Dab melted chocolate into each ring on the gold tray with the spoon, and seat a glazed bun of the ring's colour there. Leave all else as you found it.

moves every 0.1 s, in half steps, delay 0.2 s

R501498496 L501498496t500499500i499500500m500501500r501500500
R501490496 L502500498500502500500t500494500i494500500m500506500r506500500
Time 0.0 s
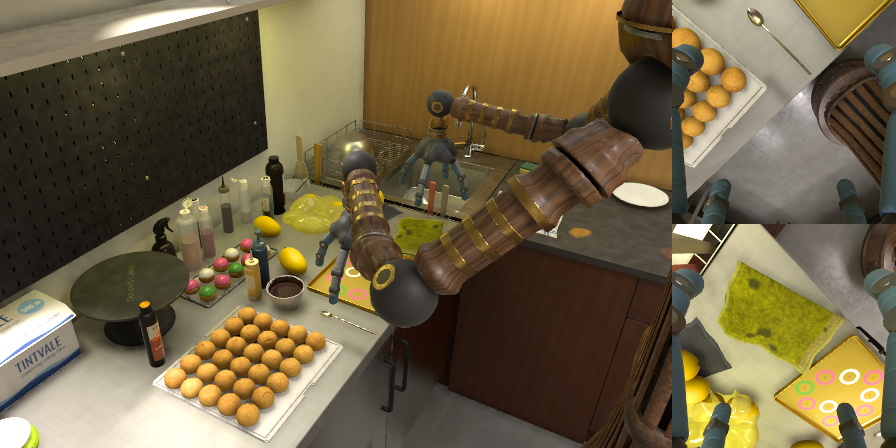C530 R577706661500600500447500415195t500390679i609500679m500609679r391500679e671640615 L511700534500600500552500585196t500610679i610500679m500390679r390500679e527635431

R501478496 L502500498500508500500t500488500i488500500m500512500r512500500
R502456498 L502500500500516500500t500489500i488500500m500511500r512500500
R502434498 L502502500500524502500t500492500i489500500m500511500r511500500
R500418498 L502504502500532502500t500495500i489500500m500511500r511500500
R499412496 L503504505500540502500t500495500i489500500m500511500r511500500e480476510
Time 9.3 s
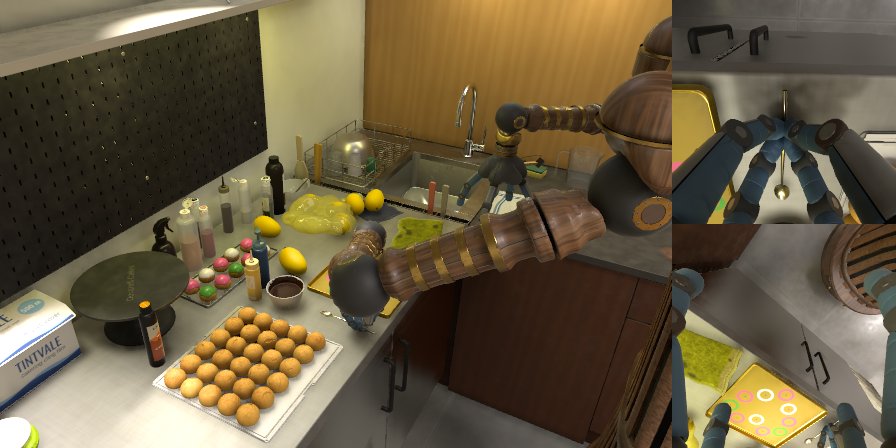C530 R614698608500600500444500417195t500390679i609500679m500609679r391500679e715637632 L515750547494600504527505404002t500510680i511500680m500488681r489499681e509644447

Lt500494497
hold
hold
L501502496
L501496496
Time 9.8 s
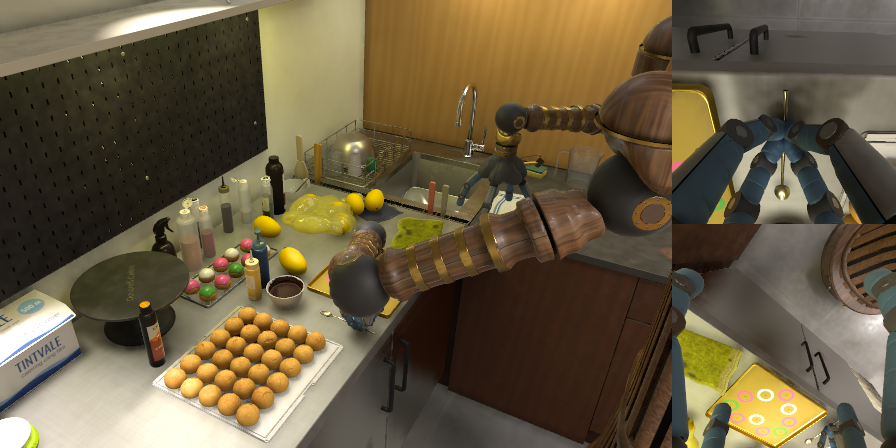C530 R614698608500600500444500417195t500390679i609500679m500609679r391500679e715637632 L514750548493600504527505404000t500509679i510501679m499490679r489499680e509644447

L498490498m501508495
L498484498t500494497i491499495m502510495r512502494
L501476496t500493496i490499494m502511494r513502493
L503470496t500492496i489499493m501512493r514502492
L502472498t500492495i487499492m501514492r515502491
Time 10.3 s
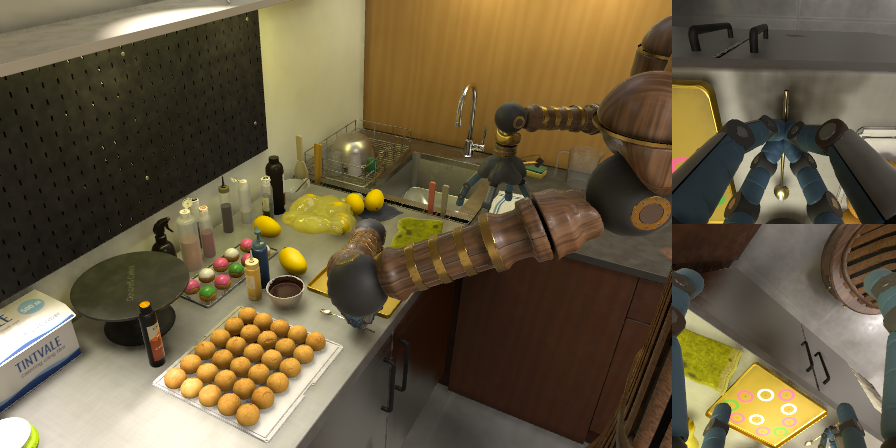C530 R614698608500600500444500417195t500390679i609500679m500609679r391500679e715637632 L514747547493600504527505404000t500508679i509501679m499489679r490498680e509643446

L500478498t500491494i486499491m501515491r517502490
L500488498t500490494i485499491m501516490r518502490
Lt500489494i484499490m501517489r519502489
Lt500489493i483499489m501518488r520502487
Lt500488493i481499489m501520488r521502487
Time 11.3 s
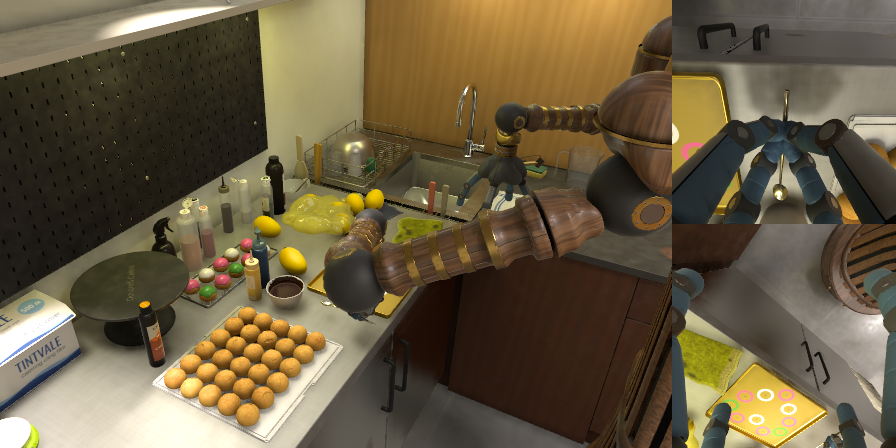C530 R614698608500600500444500417195t500390679i609500679m500609679r391500679e715637632 L514740548493600504527506404000t500508678i508501679m499490679r490498679e507639446

L501444496t500484489i475499483m501526482r527502481e488470500
L500462498t500483489i474499482m501527481r528502480
L500482498
hold
hold
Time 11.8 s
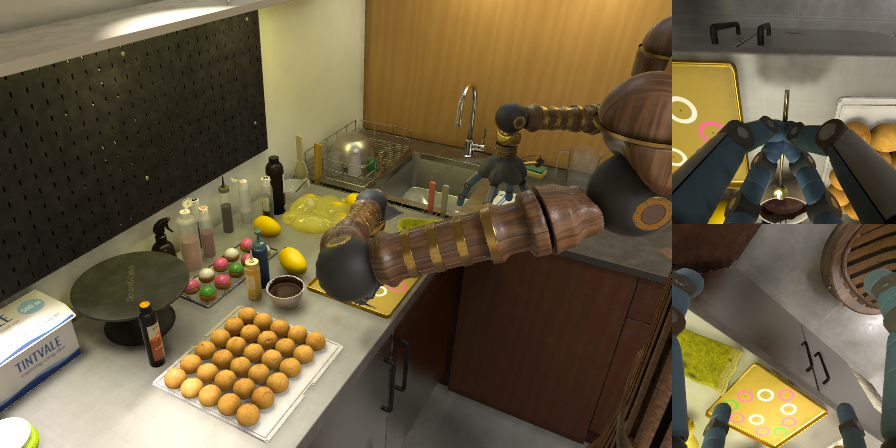C530 R614698608500600500444500417195t500390679i609500679m500609679r391500679e715637632 L515728548493600504527506404000t500508678i508501678m499490679r491498679e504633445

hold
hold
B501501498
B503503490
B506507480
B509511470
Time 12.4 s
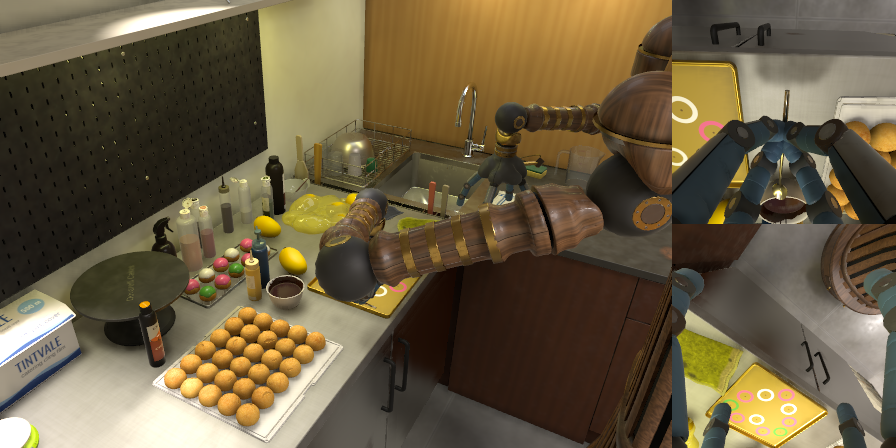C530 R615698608500600500443500418195t500390679i609500679m500609679r391500679e717637631 L515728548493600504527506404000t500508678i508501678m499490679r491498679e503633446

B513515460
B516518451
B518520444
B520522438
B523523432
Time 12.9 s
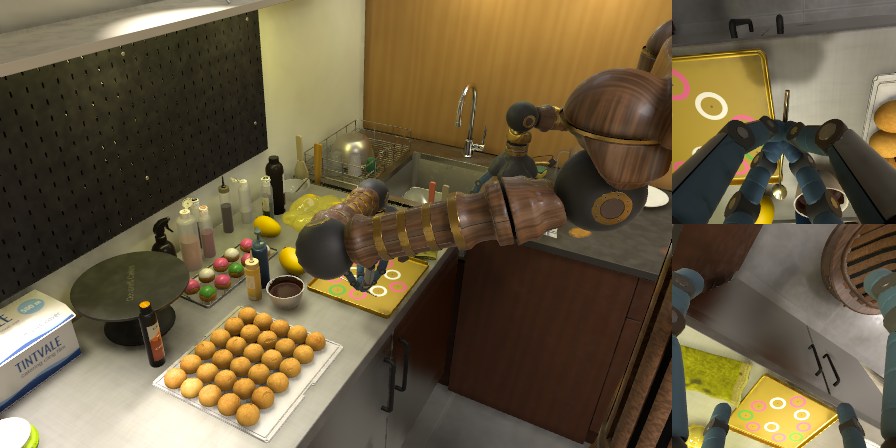C530 R625698611500600500432500427195t500390679i609500679m500609679r391500679e730637616 L517728566494600505512506401000t500508678i508501678m499490679r491498679e489633469

B524525427
B525526424
B525526423
B525526423
B525526424
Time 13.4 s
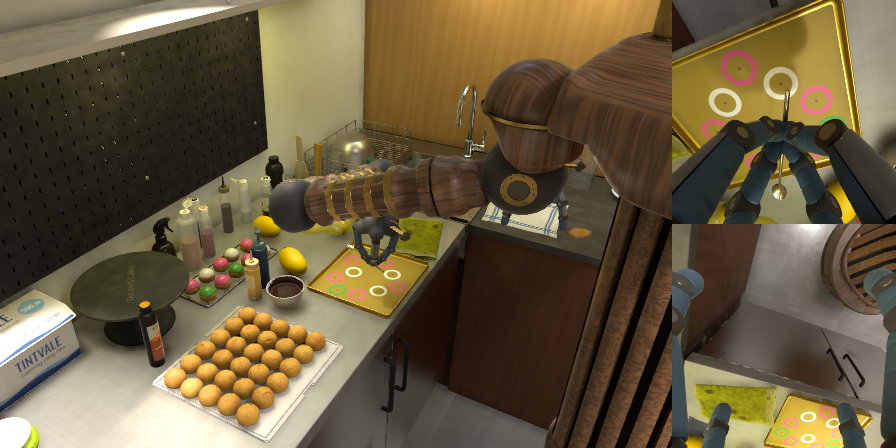C530 R645698611500600500414500449195t500390679i609500679m500609679r391500679e748637587 L529728598496600506485505401000t500508678i508501678m499490679r491498679e475633514

B524525427
L498498498 B522524432
B520522437
B518519444
B516517452
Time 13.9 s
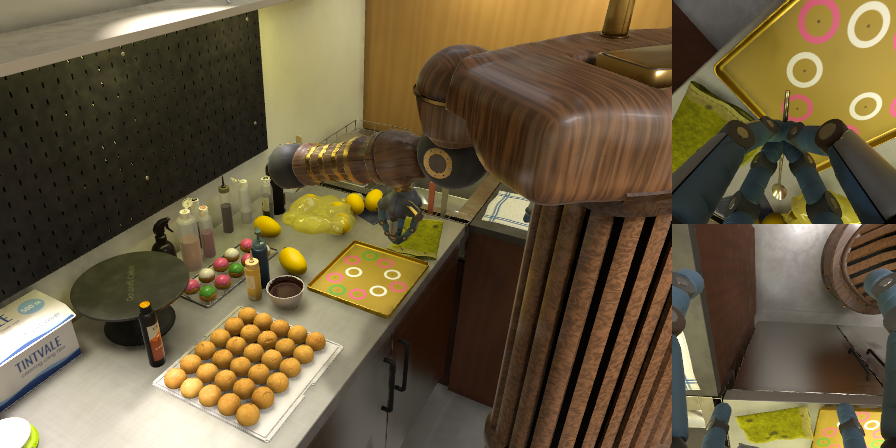C530 R664698606500600500403499474195t500390679i609500679m500609679r391500679e756637554 L549728626497600507458505410000t500508678i508501678m499490679r491498679e474633558

Lr528502481 B513514461
B509510470
B506507480
B503504490
hold
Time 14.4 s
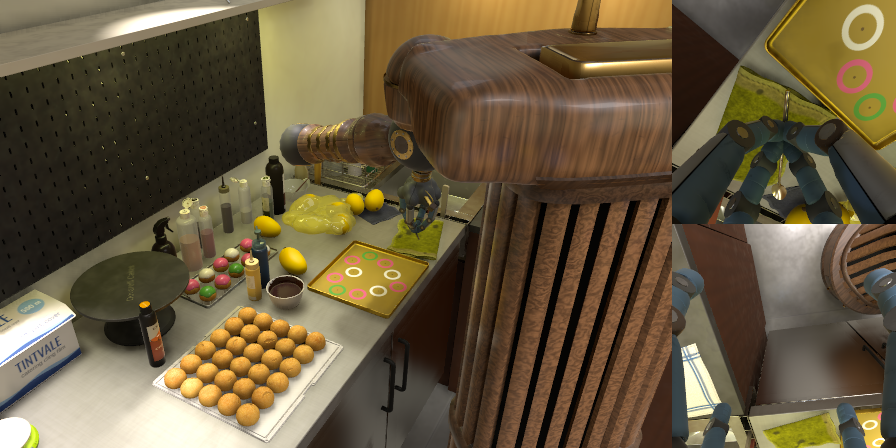C530 R674698601500600500401500490195t500390679i609500679m500609679r391500679e757637537 L563728638499600507444505417000t500508678i508501678m499490679r491498679e478633581

hold
hold
hold
hold
L492496490498498498500
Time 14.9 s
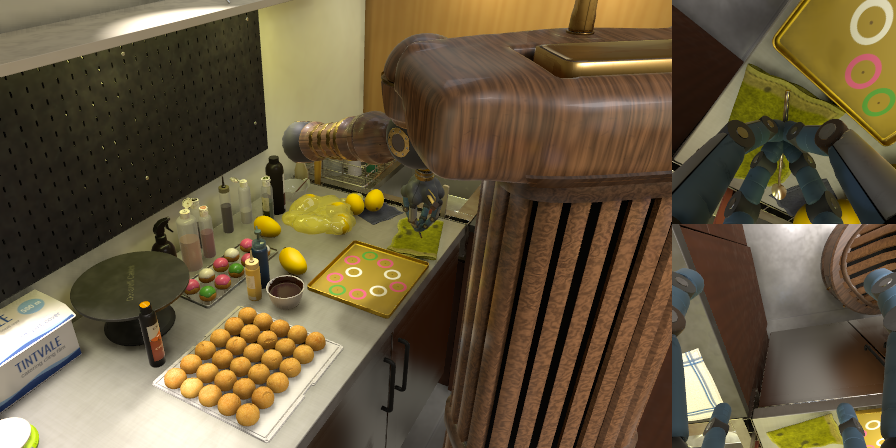C530 R675698600500600500400500491195t500390679i609500679m500609679r391500679e757637537 L564728639499600508443505418000t500508678i508501678m499490679r491498679e478633581

L482494480496496497500
L468490467493492494500
L455486452489488492500
L439484439486482491500e437502447
L428482430484480491500e430500435
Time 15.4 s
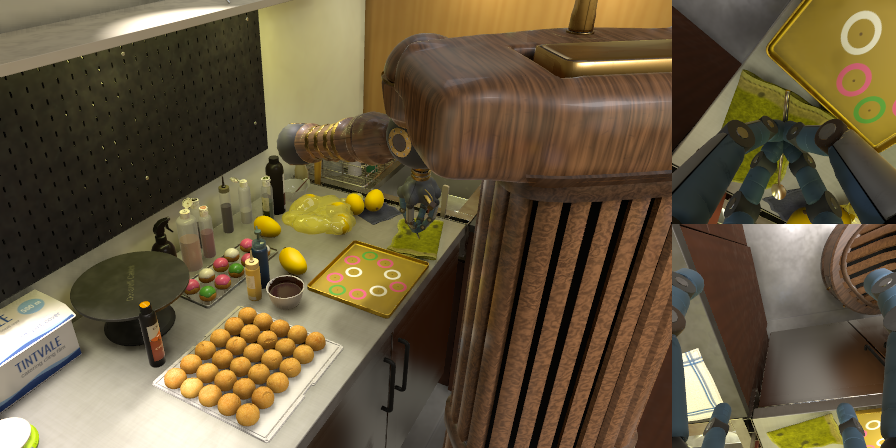C530 R675698600500600500400500491195t500390679i609500679m500609679r391500679e757637537 L559726634502600504447504415000t500508678i508501678m499490679r491498679e470634575

L423480427482480488500e430504425
L421480427482480488500e431502419
L419480428480478488500e435500416
L419480428480478488500e440496412
L418482430480480488500
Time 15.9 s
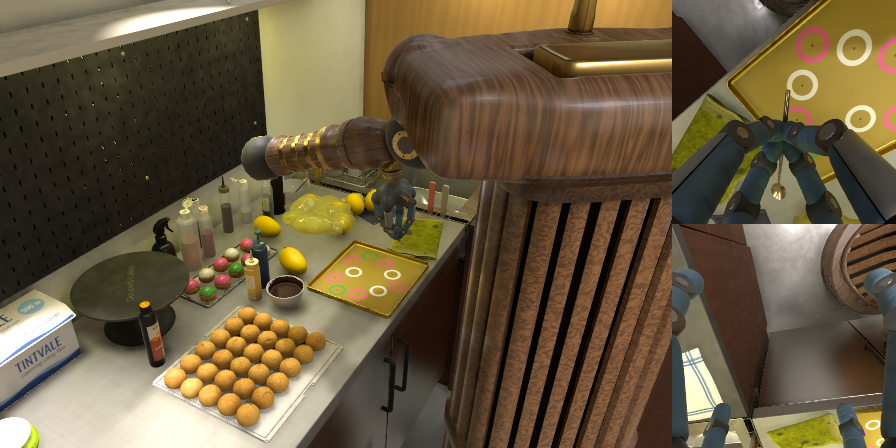C530 R674698600499600500400499491195t500390679i609500679m500609679r391500679e757637537 L540721614513599490465495407000t500508678i508501678m499490679r491498679e450634552

L416482432480480488500
L415482434480480488500
L415480436480480488500e463490411
L413482436480478488500e468486414
L411482437482478490500
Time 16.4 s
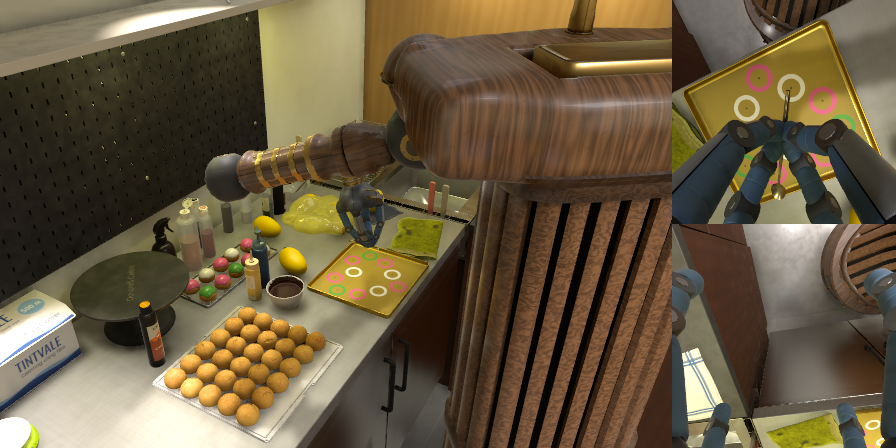C530 R674698600500600500400500491195t500390679i609500679m500609679r391500679e757637537 L518716595528593478483482403000t500508678i508501678m499490679r491498679e437633525

L411482437482480490500
L408484439480480488500
L408486441480480488500e488486428
L408488443482480488500e490482437
L415496448484482491500
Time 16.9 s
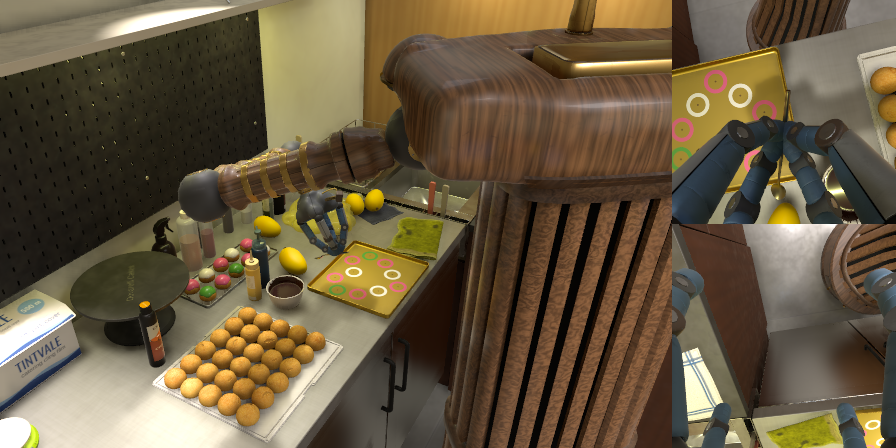C530 R674698600500600500400500491195t500390679i609500679m500609679r391500679e757637537 L493711578544585470500466406000t500508678i508501678m499490679r491498679e431630500

L426510454484484491500
L455538470489490494500
L484562487
L499554496
L502534498
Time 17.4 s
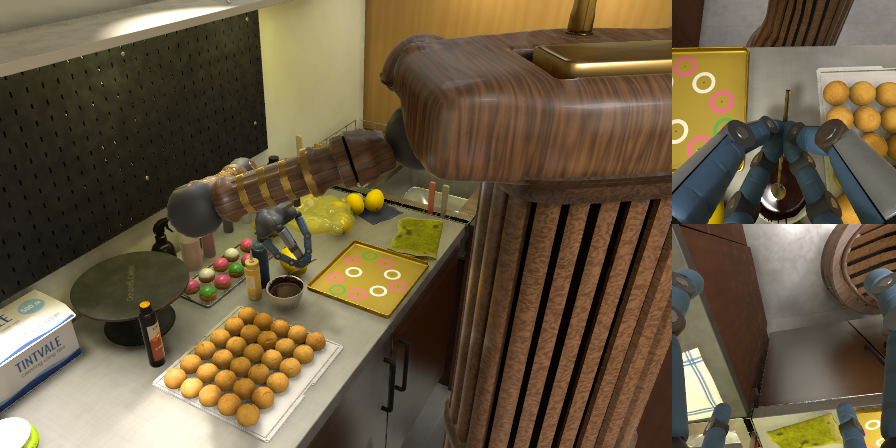C530 R674698600500600500400500491195t500390679i609500679m500609679r391500679e757637537 L475716566556576467509455411000t500508678i508501678m500490679r491498679e432633490

L502514498
hold
L502486498502500502500e495486503
L502470498e492478500
L506446499e490474498
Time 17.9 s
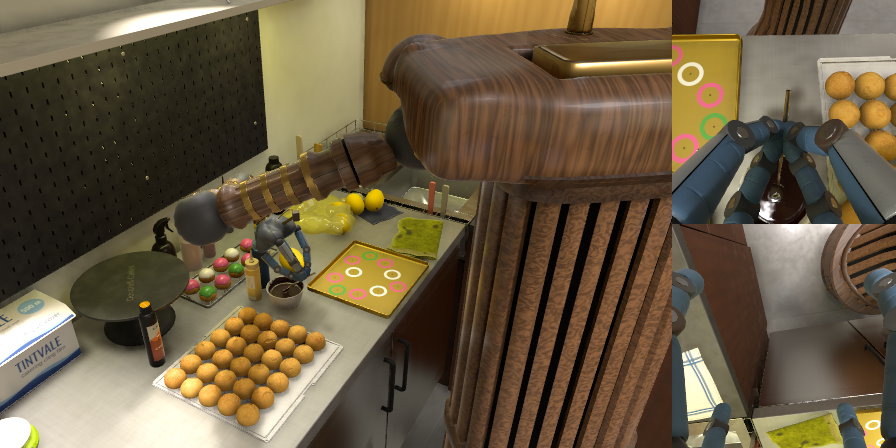C530 R674698600500600500400500491195t500390679i609500679m500609679r391500679e757636537 L475722566555576467509454411000t500508678i508501678m500490679r491498679e433634491

L518432502e490472498
L562446508e496488511
L603472515e502508529
L625490519e508522542
L629496520e510528549
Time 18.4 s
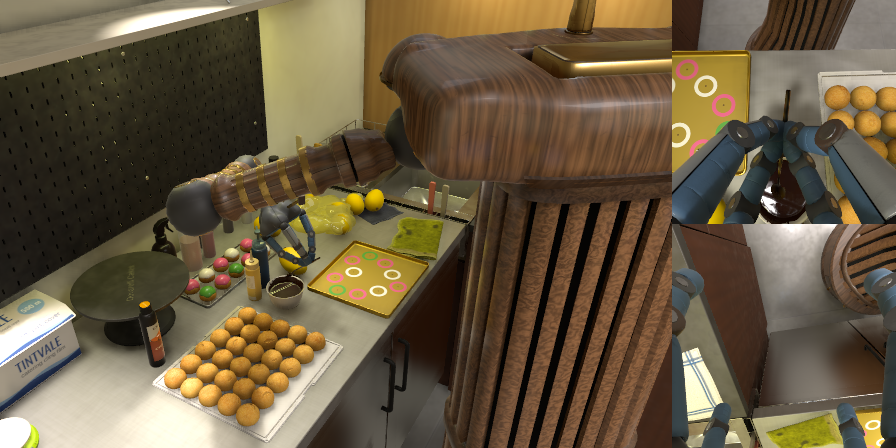C530 R674698600500600500400500491195t500390679i609500679m500609679r391500679e757637537 L484709568554577467510455411000t500508678i508501678m500490679r491498679e431630492

L629500520e515534556
L629500518e518534561
L629498518e521534568
L629498518e526536573
L629500520e531536578
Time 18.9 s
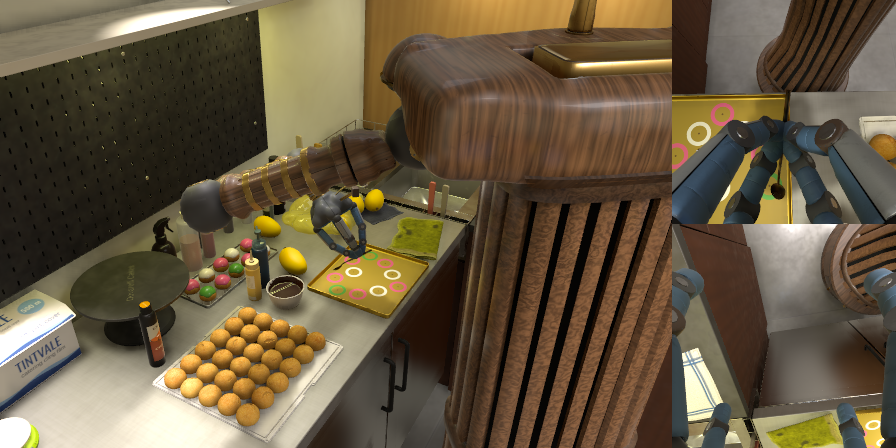C530 R674698600500600500400500491195t500390679i609500679m500609679r391500679e757637538 L520708574554577466509455411000t500508678i508501678m500490679r491498679e435637508

L627502519
L623510519
L611524516
L569550510
L526570503e525534509
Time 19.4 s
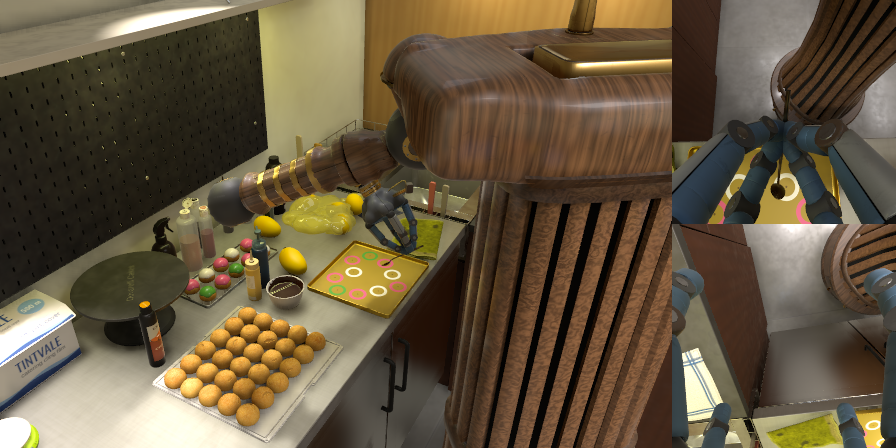C530 R674698600500600500400500491195t500390679i609500679m500609679r391500679e757637538 L554710580554577466509454412000t500508678i508501678m500490679r491498679e446648530

L502560498e513522496
L496538497
L496518497
hold
hold
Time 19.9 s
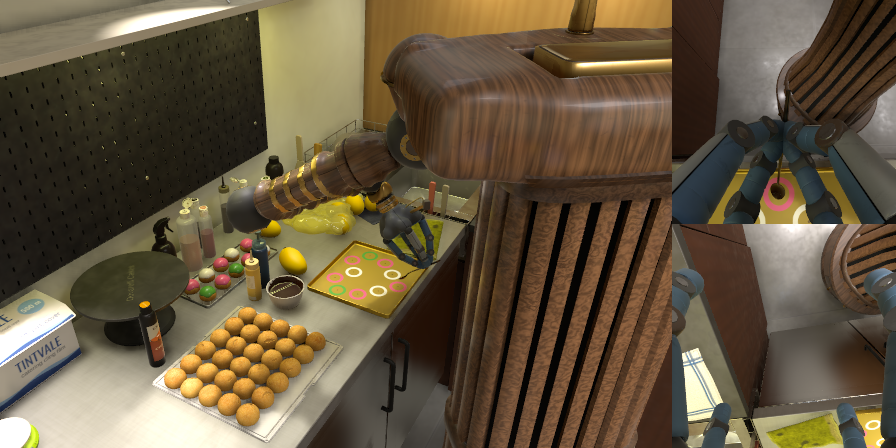C530 R674698600500600500400500491195t500390679i609500679m500609679r391500679e757637537 L560724581555577466509455411000t500508678i508501678m500490679r491498679e450654531

hold
hold
hold
L499510496
L499520496
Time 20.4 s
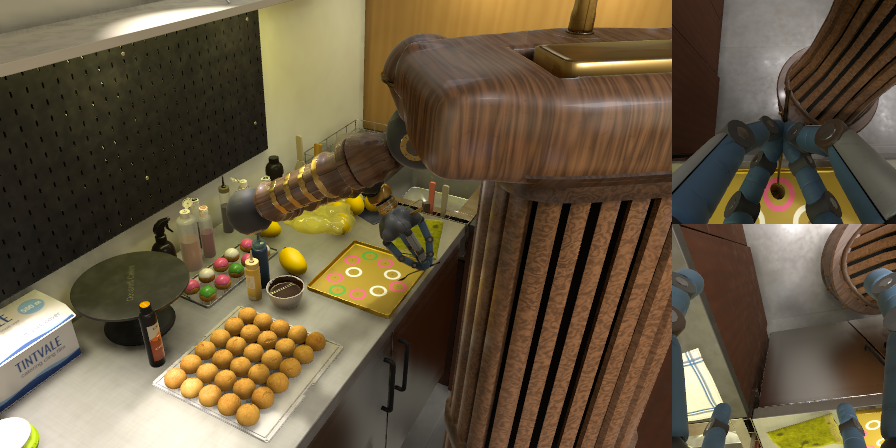C530 R674698600500600500400500491195t500390679i609500679m500609679r391500679e757637537 L561724581555577467509455411000t500508678i508501678m500490679r491497679e450653531

L499524496
L499522494
L499514496
L498502498
L498486500
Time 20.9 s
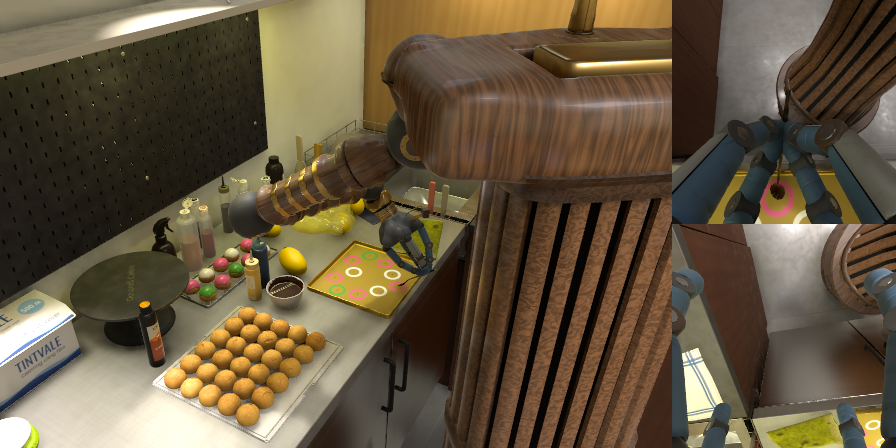C530 R674698600500600500400500491195t500390679i609500679m500609679r391500679e757637537 L561729580555577467509455411000t500508678i508501678m500490679r491497679e451656529

L496476507
L491474533
L488480559
L487496565e517490548
L491514555
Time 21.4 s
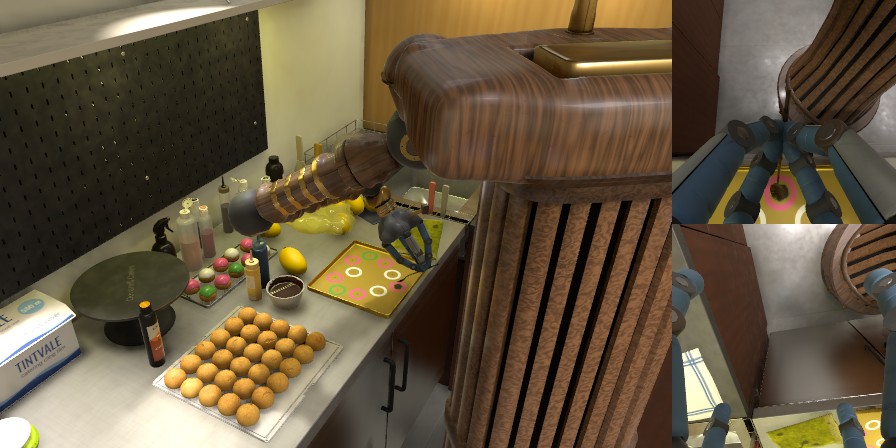C530 R674698600500600500400500491195t500390679i609500679m500609679r391500679e757637537 L559725586555577467510455411000t500508678i508501678m500490679r491498679e452654534

L496522532
L498524508
L498514498
L498502498
L498488498
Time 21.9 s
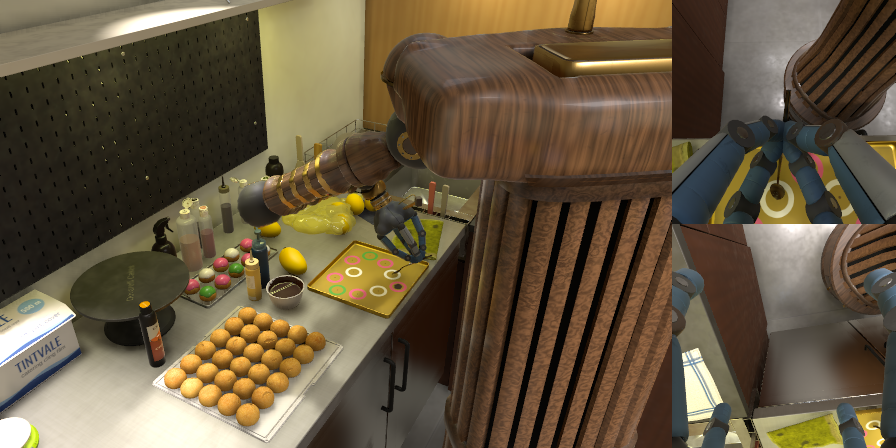C530 R674698600500600500400500491195t500390679i609500679m500609679r391500679e757636537 L558729596555576466509454412000t500508678i508501678m500490679r491498679e455655539

L498474500
L498450500
L495428497e482468509
L474418489e470458496
L447422479
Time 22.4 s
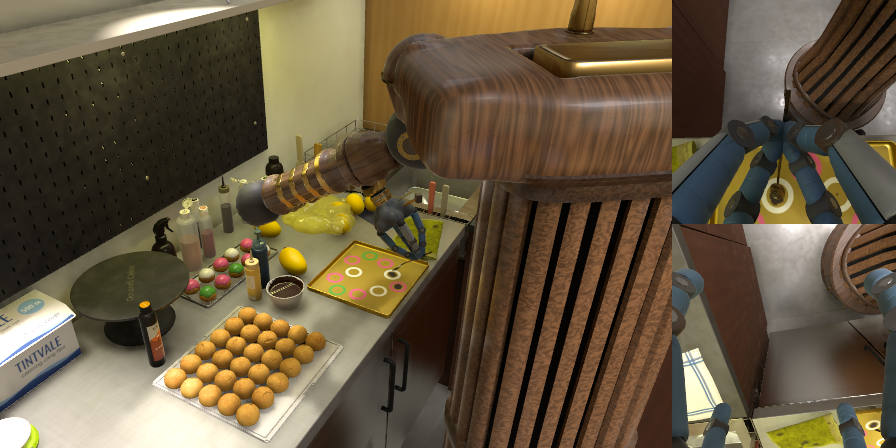C530 R674698600500600500400500491195t500390679i609500679m500609679r391500679e757637537 L557721596555577467510455411000t500508678i508501678m500490679r491497679e452650540

L417450469
L392484460
L380500455e459478418
L381502453e463472421
L382500456e468472424
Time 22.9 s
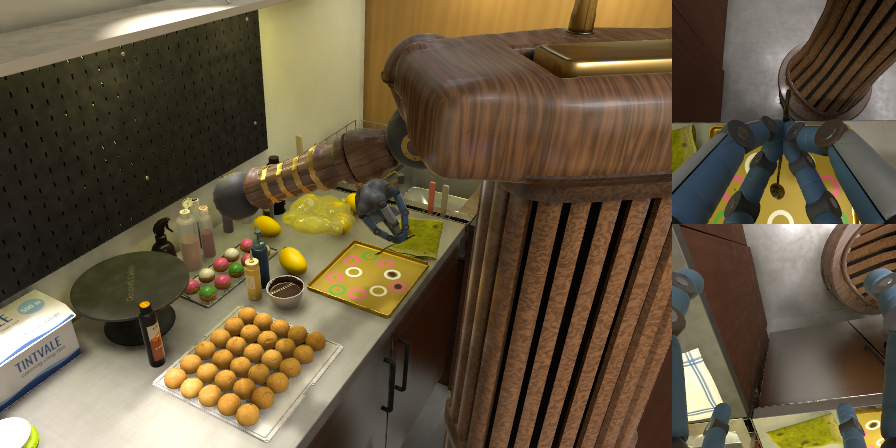C530 R674698600500600500400500491195t500390679i609500679m500609679r391500679e757637537 L537708589555577468510456411000t500508678i508501678m500490679r491497679e440642522

L382500456e476474428
L382502456e479472432
L380502455
L380500455
L384502458
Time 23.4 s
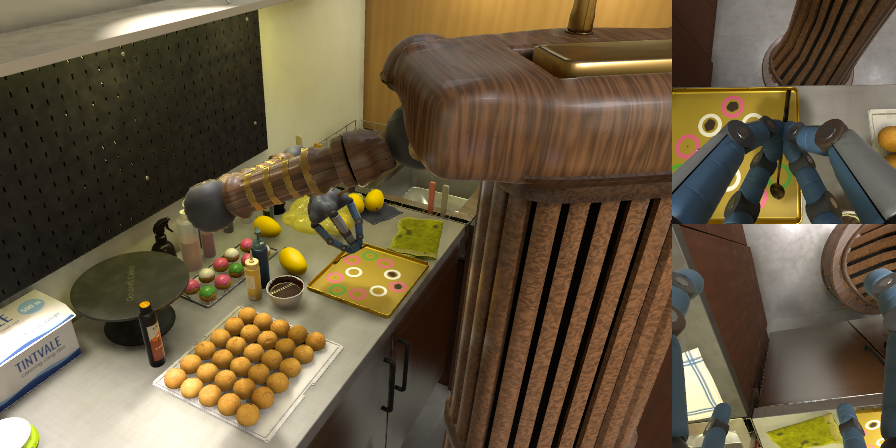C530 R674698600500600500400500491195t500390679i609500679m500609679r391500679e757637537 L504708577555577468510455411000t500508678i508501678m500490679r491497679e433634500

L394510460e493480464
L409524465e495484474
L445546479
L479562492
L498554498
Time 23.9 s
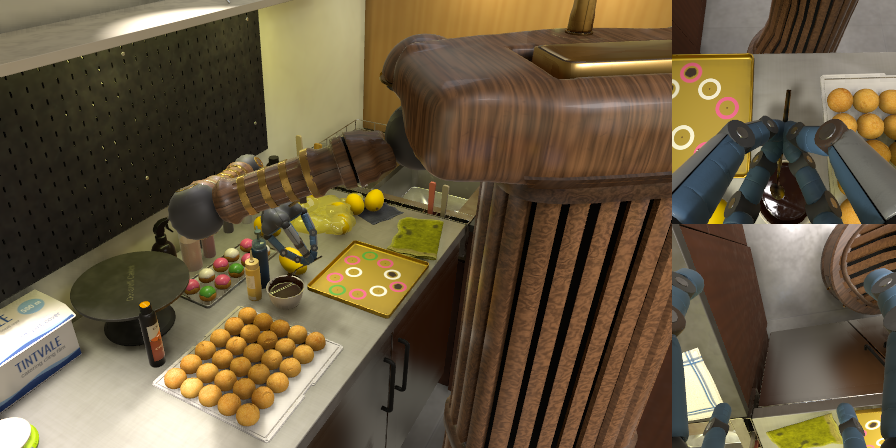C530 R674698600500600500400500491195t500390679i609500679m500609679r391500679e757637537 L476712566556577467510455411000t500508678i508501678m500490679r491497679e432632489

L502534498
L502516498
hold
hold
hold
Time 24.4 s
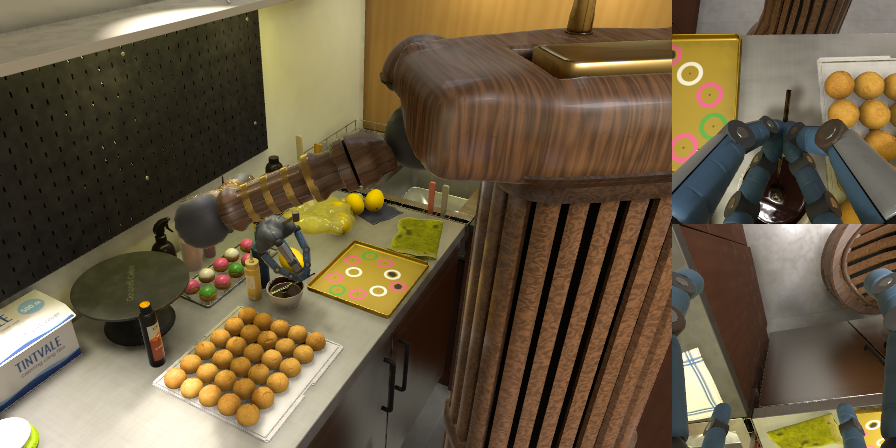C530 R674698600500600500400500491195t500390679i609500679m500609679r391500679e757637537 L475723566555577467509455411000t500508678i508501678m500490679r491497679e434636490

hold
hold
L502498498
L504498499
hold
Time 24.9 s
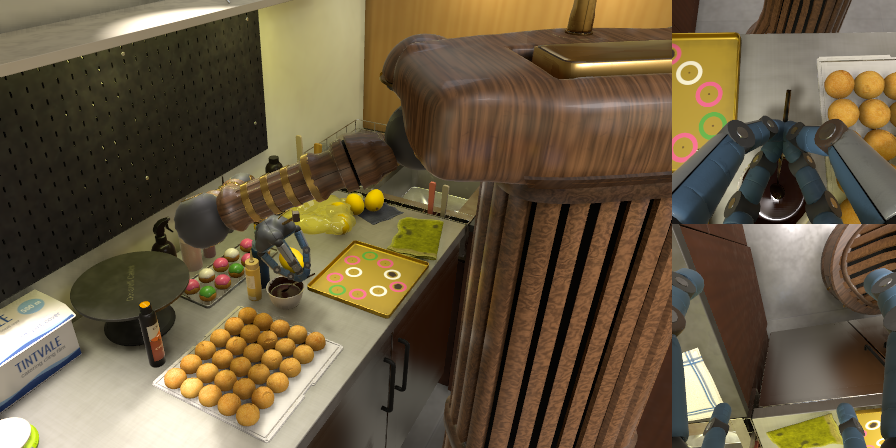C530 R674698600500600500400500491195t500390679i609500679m500609679r391500679e757637538 L475722566555577467510455411000t500508678i508501678m500490679r491497679e433636490

hold
hold
L500488498
L500472498
L502452498e490474500
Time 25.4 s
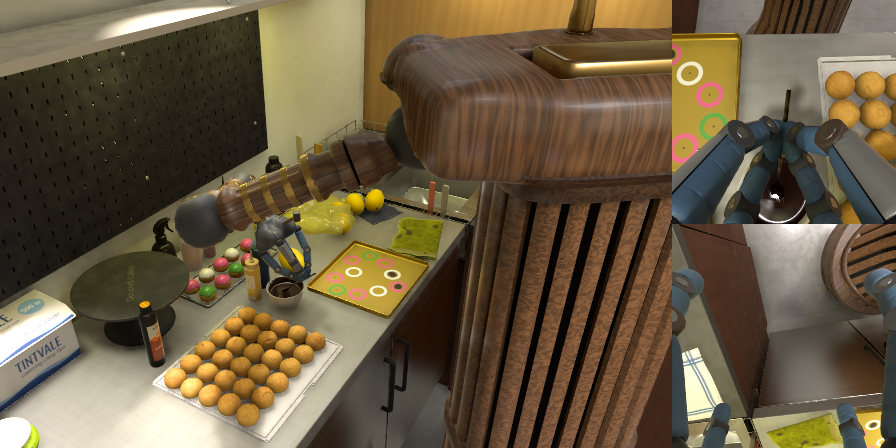C530 R674698600500600500400500491195t500390679i609500679m500609679r391500679e757637537 L475722566555577467510455411000t500508678i508501678m500490679r491497679e433636490

L511436504e489470506
L544444523e493482525
L579466543e500502551
L599484555e507516569
L604494560e513524576
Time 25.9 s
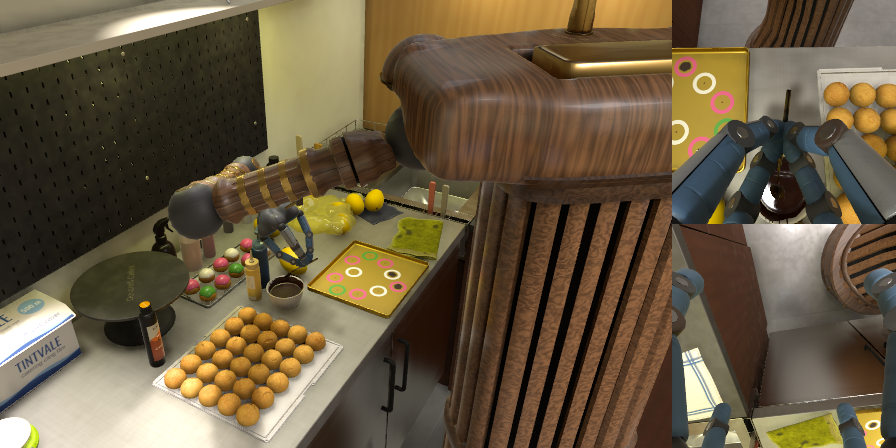C530 R674698600500600500400500491195t500390679i609500679m500609679r391500679e757637538 L481709570555577467510455411000t500508678i508501678m500490679r491497679e431631494

L607500558e517526579
L605500556e520524582
L605498556e526524585
L603498557e530522586
L605500558e535520589
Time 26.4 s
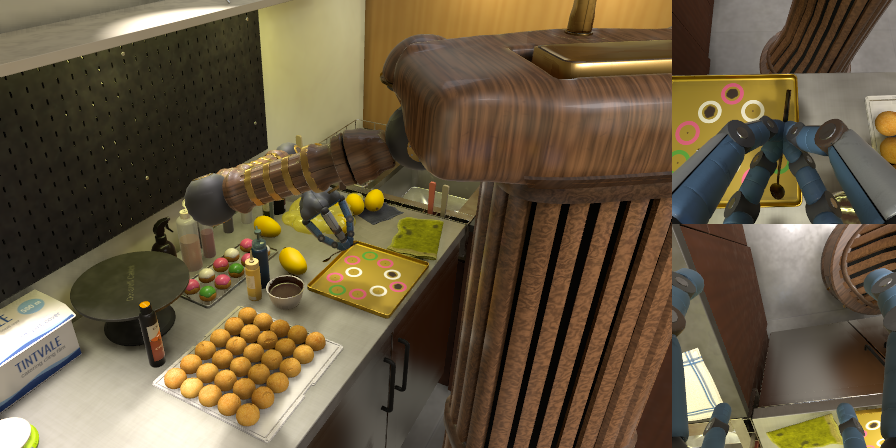C530 R674698600500600500400500491195t500390679i609500679m500609679r391500679e757637538 L510708587554577466509454412000t500508678i508501678m500490679r491497679e436637517

L605500558e541520590
L605498558e545516591
L603502557e550516588
L593516554e555520581
L581534545e554526566
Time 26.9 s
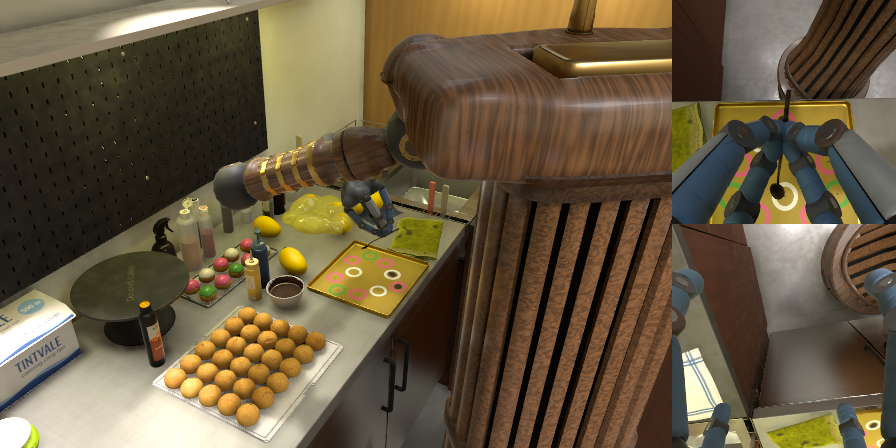C530 R674698600500600500400500491195t500390679i609500679m500609679r391500679e757637537 L539708603554577466509454412000t500508678i508501678m500490679r491497679e448641542

L546554524e540530535
L513566507e525532507
L496552499
L496532497
L496514497
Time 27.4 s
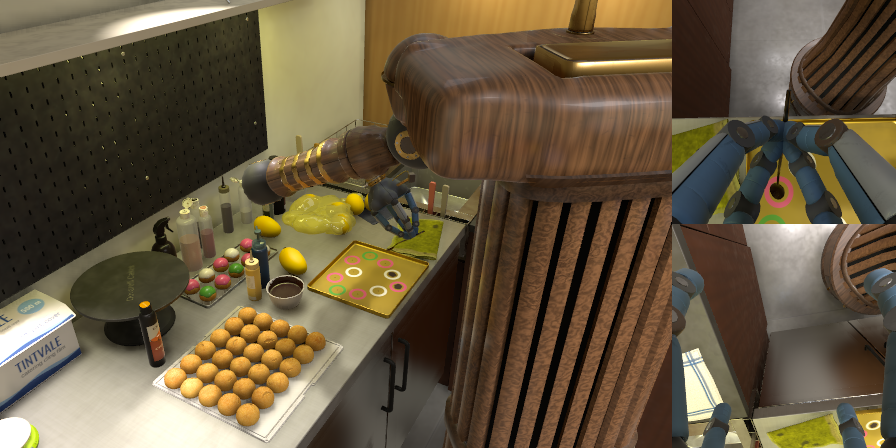C530 R675698600500600500400500491195t500390679i609500679m500609679r391500679e757637537 L554721612555577466509454412000t500508678i508501678m500490679r491497679e457648551

hold
hold
hold
hold
hold
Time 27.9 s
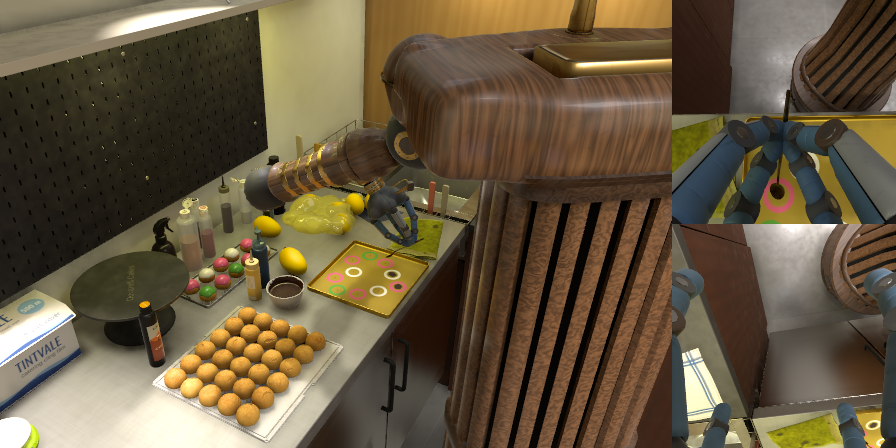C530 R674698600500600500400500491195t500390679i609500679m500609679r391500679e757637537 L554724612555577467509455411000t500508678i508501678m500490679r491497679e457649550

hold
L496498497
hold
hold
hold
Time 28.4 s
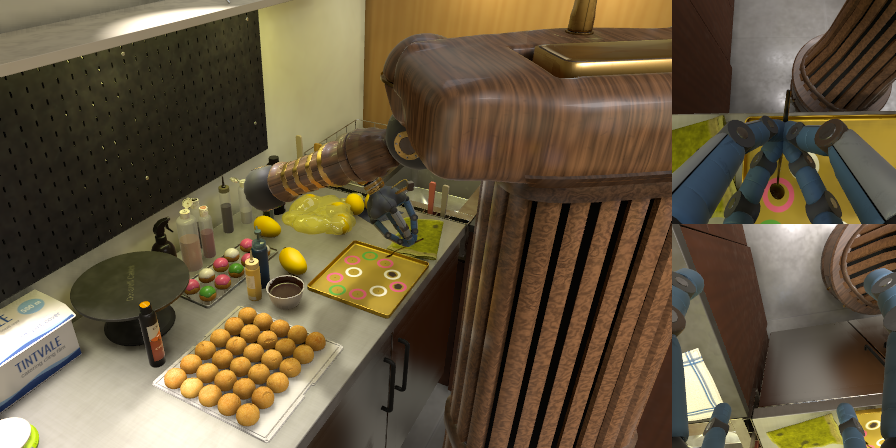C530 R674698600500600500400500491195t500390679i609500679m500609679r391500679e757637537 L553724612555577467510455411000t500508678i508501678m500490679r491497679e457649550

L499510496
L499522496
L501524496
L501520496
L498512498
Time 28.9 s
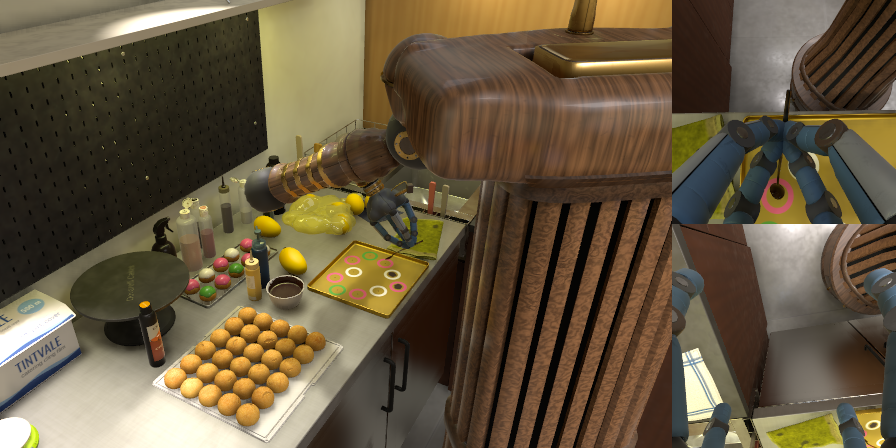C530 R674698600500600500400500491195t500390679i609500679m500609679r391500679e757637537 L553727611555577467509455411000t500508678i508501678m500490679r491497679e458651550

L498502498
L498488500
L493476505
L473472521e495478515
L454478538e498474522
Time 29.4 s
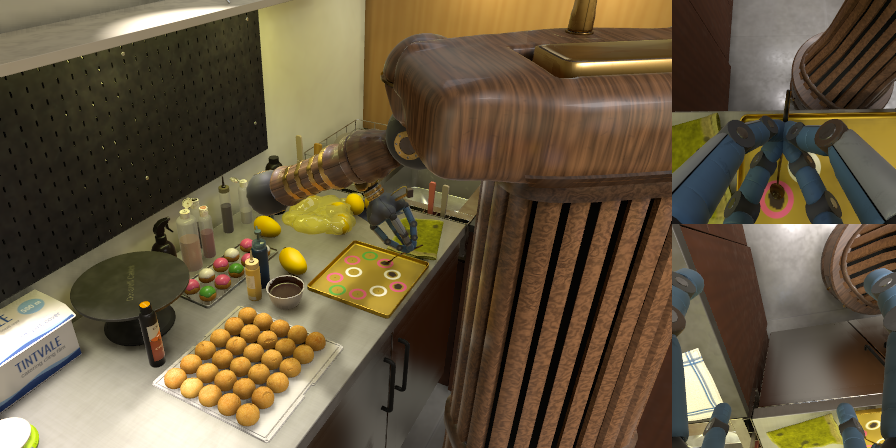C530 R674698600500600500400500491195t500390679i609500679m500609679r391500679e757637537 L553728612555577467510455411000t500508678i508501678m500490679r491497679e458651550

L448496545
L458514538
L475522522
L491522506
L498514498
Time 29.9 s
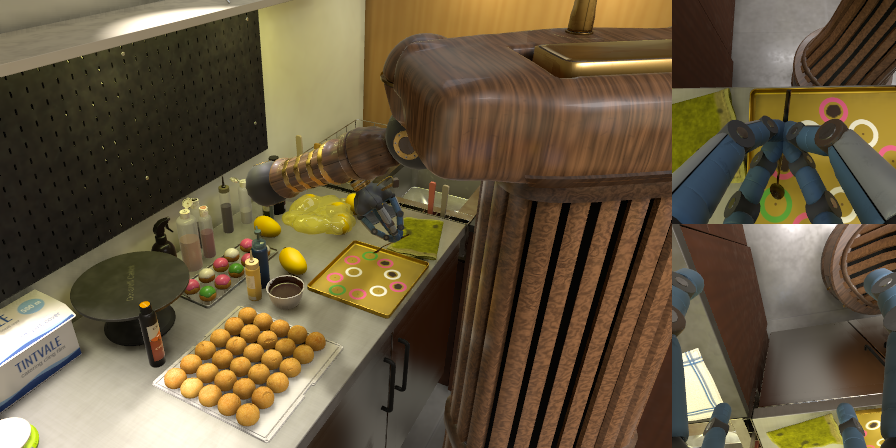C530 R674698600500600500400500491195t500390679i609500679m500609679r391500679e757637537 L542727622555576467509455411000t500508678i508501678m500490679r491497679e459648554

hold
L498488498
L498472500
L498450500e488474508
L495428495e480464506
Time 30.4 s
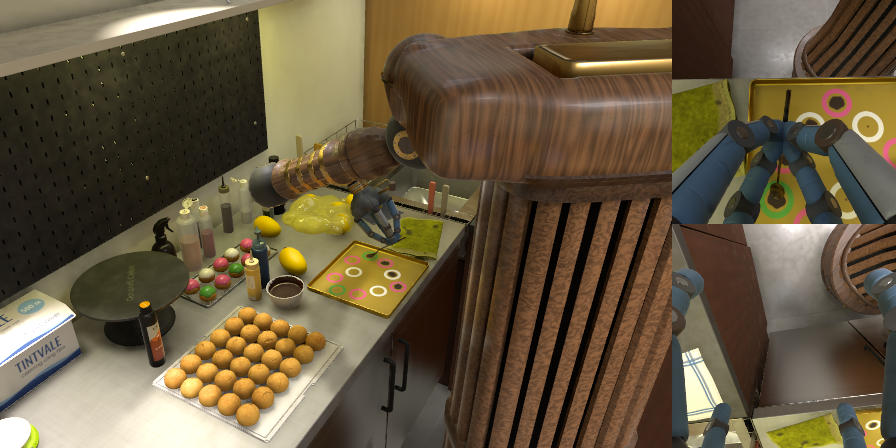C530 R674698600500600500400500491195t500390679i609500679m500609679r391500679e757637537 L541728622555577467510455411000t500508678i508501678m500490679r491497679e459648554

L479418482e468464487
L458422463e458468467
L432450441e451480439
L411482425e451490421
L402500419e455496411
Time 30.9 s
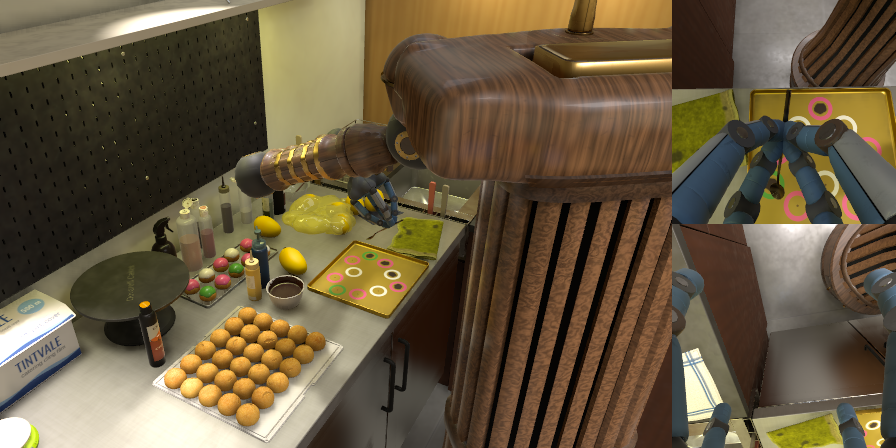C530 R675698600500600500400500491195t500390679i609500679m500609679r391500679e757637537 L535709617554577468510456411000t500508678i508501678m500490679r491497679e448639545

L402502419e459494410
L404502419e465490411
L404502417e469488412
L404500417e475488413
L404500417e478484416
